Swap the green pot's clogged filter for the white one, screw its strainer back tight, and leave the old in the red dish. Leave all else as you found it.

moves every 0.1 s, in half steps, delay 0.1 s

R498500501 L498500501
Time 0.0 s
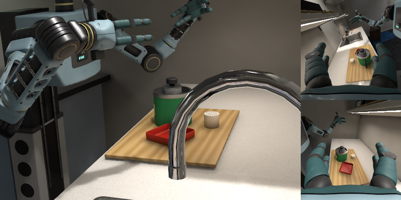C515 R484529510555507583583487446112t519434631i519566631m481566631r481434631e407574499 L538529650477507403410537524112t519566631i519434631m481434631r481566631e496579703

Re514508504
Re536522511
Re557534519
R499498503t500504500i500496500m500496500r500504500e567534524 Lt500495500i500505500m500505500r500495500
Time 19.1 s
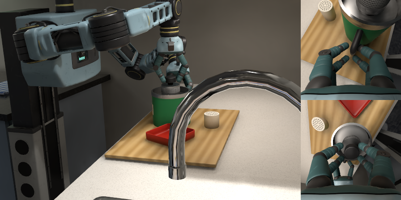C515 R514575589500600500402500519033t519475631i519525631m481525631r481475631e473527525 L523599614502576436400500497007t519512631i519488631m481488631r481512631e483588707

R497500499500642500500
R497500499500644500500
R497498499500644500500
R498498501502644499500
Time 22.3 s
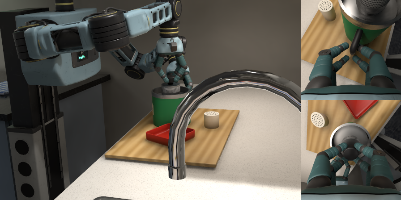C515 R514575588499600500406499467014t519485629i519515630m481512629r481487630e473529524 L523598614502576436400500497007t518512631i519488631m481488631r481512631e482587707

R499496498501362497500
R497496499501362497500
R497498499499360498500
R497498499500360500500
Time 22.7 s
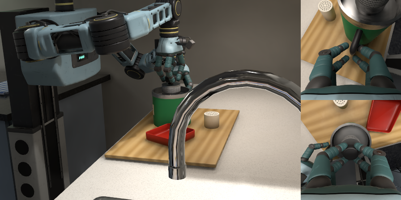C515 R514575588500600500457500410014t519485629i519515630m481512629r481487630e474531524 L523599614502576436400500497007t518511631i519488631m481488631r481512631e482587707

R497496499500360500500 Lt501500500
R497496499502362499500
R498496501502362499500
R496496501502362499500
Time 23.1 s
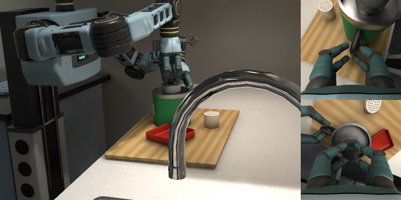C515 R514575588500600500535500406014t519485629i519515630m481512629r481487630e474532524 L523599614502576436400500497007t519512631i519488631m481488631r481512631e482587707

R496496501500362500500
R496496499500362500500
R496496499502362499500
R496496499502362499500
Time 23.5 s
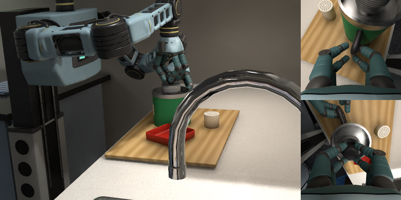C515 R514575588500600500591500460014t519485629i519515630m481512629r481487630e474533524 L523599614502576436400500497007t519512631i519488631m481488631r481512631e482587707

R496496499502360499500 Lt499500500
R496496499499360498500
R496496499499362498500
R496496499500370500500i501468481r501528484
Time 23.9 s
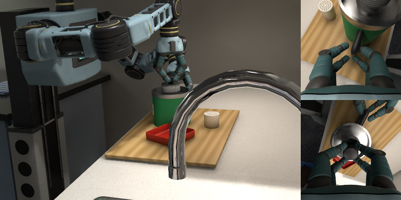C515 R514575588501600500593499538014t519485629i519515630m481512629r481487630e474534524 L523599614502576436400500497008t518512631i519488631m481488631r481512631e482587707

R497494499500406500500
R497490499500448500500 Lt500500499
R497490499
R497488499t499515493i501471484m501476487r501525486
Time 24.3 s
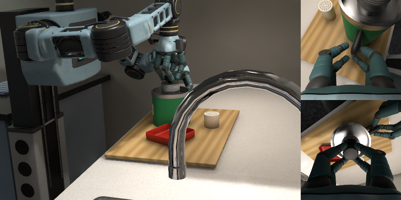C515 R514573588500600501570499572014t519485629i519515630m481512629r481487630e474534524 L523599614502576436400500497008t518512631i519488631m481488631r481512631e482587707

Rt499511495i501477488m501482491r501519490
Ri501477488m501482491r501519490
Ri501477488m501481491r501519490 Lt501499500
Rt499515494i501474486m501479489r501523488
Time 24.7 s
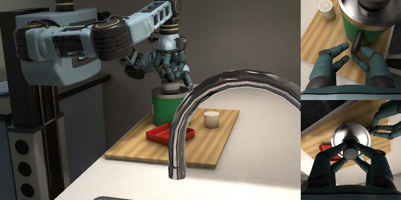C515 R514573588500600501570499572014t519484629i519515630m481512629r481487630e474534525 L523599614502576436400500497007t519512631i519488631m481488631r481512631e482587707

Rt499517493i501471484m501476487r501526486
Rt499519491i501469481m501473484r501529483
R496484499500502500500i501469481m501473484r501529483
R496462499500504500500i501469481m501473484r501529483e499472504 Lt499500500
R490436489500512500500t499518492i501469482m501473485r501529484e490446495
R480418471500524500500e479436482
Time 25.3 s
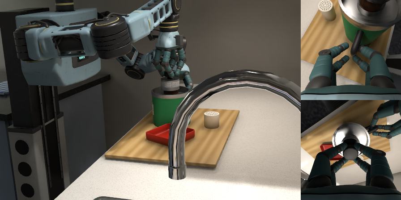C515 R514568588500600500571500570014t519485629i519515630m481511629r481487630e474530525 L523599614502576436400500497007t518512631i519488631m481488631r481512631e482587707

R462424443500536500500e457436454
R442452416500544500500e437456428
R429490397500546500500i501469481m501473484r501529483e420484407
R424524389501548502500e409508402 Lt500500501
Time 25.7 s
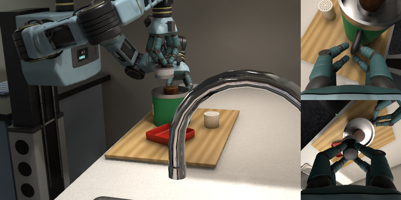C515 R506559577501600500585499553014t519485629i519515630m481511630r481487630e465522514 L523599614502576435400500497007t518512631i519488631m481488631r481512631e482587707

R424550389501548502500
R428566394501548502500
R430578401499548503500
R432588407499548503500i501469481m501473484r501529483
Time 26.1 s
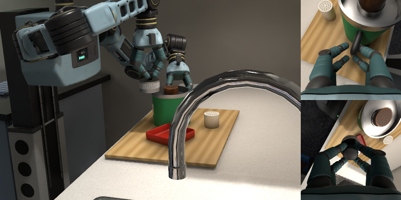C515 R495568559501600501596499528014t519485629i519515630m481511630r481487630e448527499 L523598614502576436400500497008t518512632i519488631m481488631r481512631e482587707

R439598413499548503500i501469481m501473484r501529483 Lt500500499
R444606422499548503500i501469481m501473484r501529483
R453608436499546503500i501469481m501473484r501529483
R463606453498542501500i501469481m501473484r501529483
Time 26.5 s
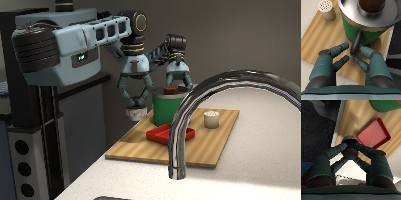C515 R486586545500600501600500500014t519485629i519515630m481511630r481487630e431536491 L523598614502576436400500497007t518512631i519488631m481488631r481512631e482587707

R475592470500534500500i501469481m501473484r501529483
R487570486500522500500i501469481m501473484r501529483
R494544496i501469481m501473484r501529483
Ri501469481m501473484r501529483
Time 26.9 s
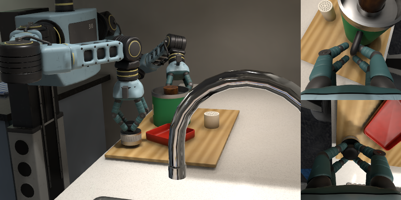C515 R483599541500600501599500485014t519485629i519515630m481511630r481487630e425540490 L523598614502577436400500497007t518512631i519488631m481488631r481512631e483587707

Ri501469481m501473484r501529483
Ri501469481m501474485r501529483
Ri501469481m502474485r501529483
R498500501i501469481m502474485r502529483
Rt499514494i501475487m501479489r501522488
Rt500505499i500491497m500493497r500508497
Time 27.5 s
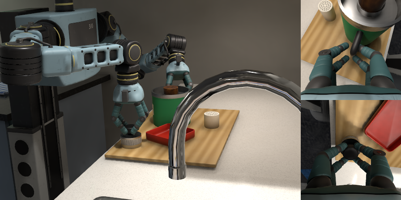C515 R483600541500600501599500484014t519484629i519515630m481511630r481487630e426540490 L523598614502576436400500497007t518512631i519488631m481488631r481512631e483587707

R498498501t500499500i500501500m500501500r500499500
Rt500497500i500503500m500503500r500497500
R498496501500502500500t500495500i500504500m500505500r500496500
R499478503501508497500t499482500i500518500m500522500r500480500
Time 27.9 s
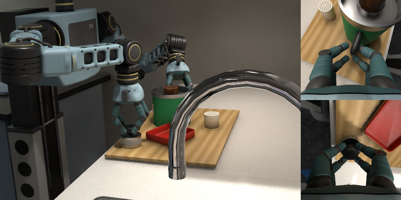C515 R483600541500600501599500484022t520480630i519518630m481515630r481484630e425540490 L523599614502576436400500497007t518512631i519488631m481488631r481512631e483587707

R499454504503516497500t499476500i500523500m500527500r500474500
R505430515506528494500t499486501i500516500m500518501r500481500
R513416525508538493500t500496500i500507500r500492500
R524416540510546492500t500502501r500499501
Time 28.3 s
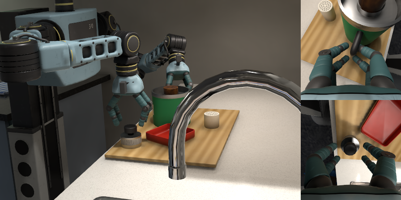C515 R484590543503600503596498471060t519461631i519537631m481537631r481462630e425538490 L523598614502576436400500497007t518512631i519488631m481488631r481512631e483587707

R533422554512548492500
R540434567512550492500
R543444576511548490500m500499500r500501500
R547454581511548490500e574476525
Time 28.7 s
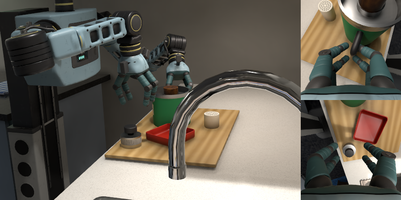C515 R490579553509599507584496445058t519463631i519538631m481538631r481462631e435534492 L523599614502577436400500497007t518512631i519488631m481488631r481512631e483587707

R548464585511548490500e579474534
R549474587511550490500
R549482587511550490500
R551488588511550490500
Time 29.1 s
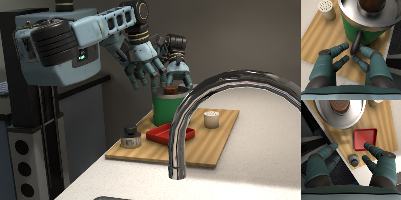C515 R499573567517598509565496424058t519463631i519538631m481537631r481463631e448530499 L523598614502577436400500497007t518512631i519488631m481488631r481512631e483587707

R551494588511548490500
R551502588511546490500
R547510583511544490500
R537518564509538490500
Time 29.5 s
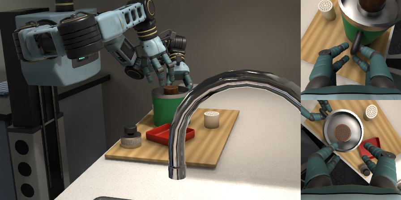C515 R508573582524597509541498409058t519463631i519538631m481537631r481463631e461529508 L523599614502577436400500497007t518512631i519488631m481488631r481512631e483587707

R524522545508528493500
R512516523504516494500
hold
hold
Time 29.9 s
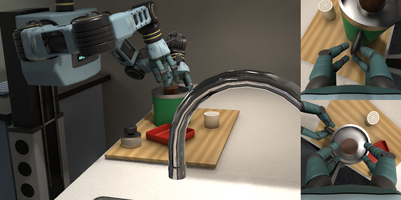C515 R511576588528595509529500404058t519463631i519538631m481537631r481463631e465529513 L523599614502576436400500497008t518512631i519488631m481488631r481512631e482587707

hold
R497500499
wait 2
R501512502t500505500i500495500m500495500r500505500
R506524504
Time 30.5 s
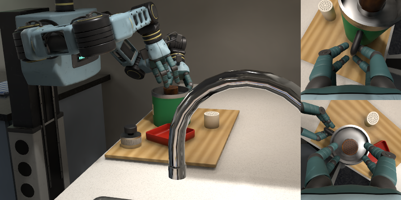C515 R512576588529595509529500404056t519464631i519537631m481536631r481464631e465530513 L523598614502576436400500497008t518512631i519488631m481488631r481512631e482587707

R508534506t500505500i500495500m500495500r500505500
R508536506t500505500i500495500m500495500r500505500
R504530505t500505500i500495500m500495500r500505500e506508506
R501520502t500505500i500495500m500495500r500505500e503502503 Le500504494
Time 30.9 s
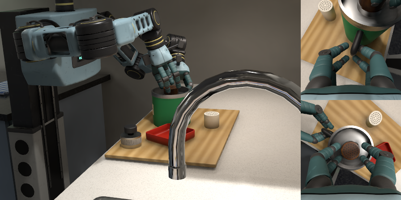C515 R513582589529595509530500404044t519471631i519531631m481530631r481470631e467532514 L523598614502576436400500497008t518512631i519488631m481488631r481512631e482587707

R498510501t500505500i500495500m500495500r500505500
R497504499t500506500i500495500m500495500r500505500
Rt500506500i500495500m500495500r500505500
Rt500501500i500499500m500499500r500506500
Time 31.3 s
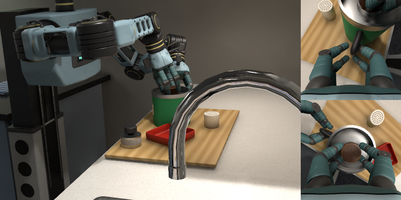C515 R513584589529595509530500404034t519476632i519526631m481526631r481475631e467532514 L523598614502576436400500497008t518512631i519488631m481488631r481512631e482588707

Ri500501500r500506500
Rt500502499i500499499m500498499r500502499
Rt500508498i500490498m500490498r500508498
Rt500512496i500482495m500482494r500515494
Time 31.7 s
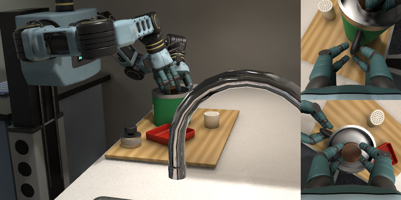C515 R513584589529595509530500404033t519477631i519526631m481526631r481477631e467532514 L523598614502576436400500497008t518512631i519488631m481488631r481512631e482588707

Rt500515495i500478493m500478492r500520492
R498498501m500479493
R498480501r500519493
R497458499t499513496
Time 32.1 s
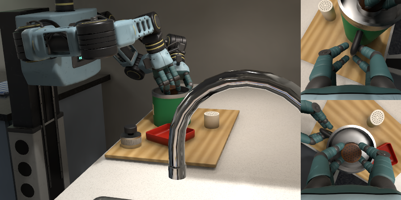C515 R513583589529595509529500404030t519479630i519525631m481524631r481478630e467532514 L523599614502576436400500497008t518512631i519488631m481488631r481512631e482588707

R497426499
R496408495500502500500
R495414479500508500500
R495434453500514500500
